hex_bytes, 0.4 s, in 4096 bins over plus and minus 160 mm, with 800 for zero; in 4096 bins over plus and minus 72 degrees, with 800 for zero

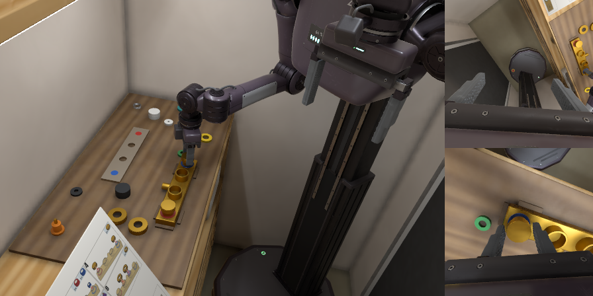R -24 740 908, 0 100 1, 25 1 -97, 45. L 210 277 469, 0 100 0, -70 0 71, 110. Base. Camera 809, 7 61 79, 99 -11 0

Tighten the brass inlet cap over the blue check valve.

8017FA8017FF800293971800800800800800800000800800800
